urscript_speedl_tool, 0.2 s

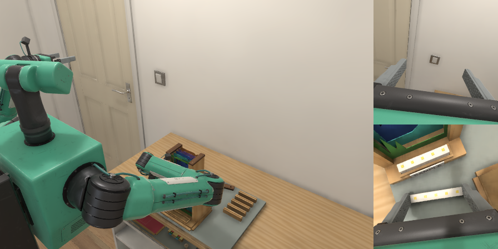R -110 971 1090, 39 87 31, 63 -1 -77, 99. L -546 383 1257, 58 7 81, 81 -6 -58, 110. Base. Camera 1009, -1 50 86, 100 1 0

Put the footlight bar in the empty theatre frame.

speedl(in_tool([0.010, -0.003, -0.016, 0.00, 0.00, 0.00]), a=5) # right
rq_move(51) # right
speedl(in_tool([0.000, 0.000, 0.000, 0.00, 0.00, 0.00]), a=5) # left
rq_move(0) # left
set_base([0.000, 0.000, 0.00])
